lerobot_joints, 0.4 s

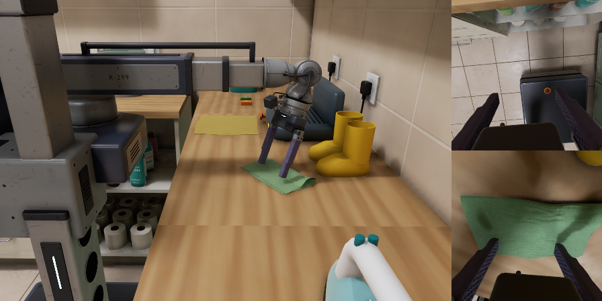R joints 89 64 64 -10 -108 -30, 18 -626 887, -17 30 -94, -88 -48 0, 80. L joints 0 2 18 0 -90 0, 469 171 873, 0 0 -100, 0 -100 0, 80. Torso joints 622. Camera -774 -515 1260, 92 1 -39, 1 -100 0
{"right_j1.pos": 89.1, "right_j2.pos": 63.8, "right_j3.pos": 63.8, "right_j4.pos": -9.8, "right_j5.pos": -107.9, "right_j6.pos": -29.6, "right_grip.pos": 100, "left_j1.pos": 0.1, "left_j2.pos": 2.4, "left_j3.pos": 17.7, "left_j4.pos": 0.0, "left_j5.pos": -90.0, "left_j6.pos": -0.1, "left_grip.pos": 100, "t1.pos": 621.6}

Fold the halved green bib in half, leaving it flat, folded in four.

{"right_j1.pos": 87.8, "right_j2.pos": 74.7, "right_j3.pos": 74.7, "right_j4.pos": -11.1, "right_j5.pos": -110.1, "right_j6.pos": -30.3, "right_grip.pos": 100, "left_j1.pos": 0.1, "left_j2.pos": 2.4, "left_j3.pos": 17.7, "left_j4.pos": 0.0, "left_j5.pos": -90.0, "left_j6.pos": -0.1, "left_grip.pos": 100, "t1.pos": 621.7}
